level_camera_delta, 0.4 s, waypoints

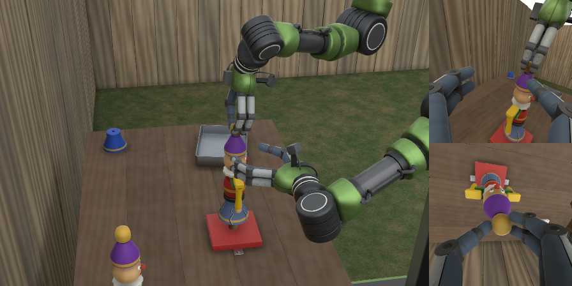R 52 663 1166, -11 98 -19, 36 -14 -92, 23, tips 0 -20 146, 12 20 147, -12 20 147. L 81 663 1030, -73 0 68, 68 0 73, 75, tips 0 47 146, 12 -45 147, -12 -45 147. Base. Camera 991, 0 52 85, 100 0 0

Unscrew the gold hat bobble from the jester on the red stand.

R499500500500448500481t500525488i500481492m500481492 L500500500500500500501t500500500i500500500m500500500 B500500500
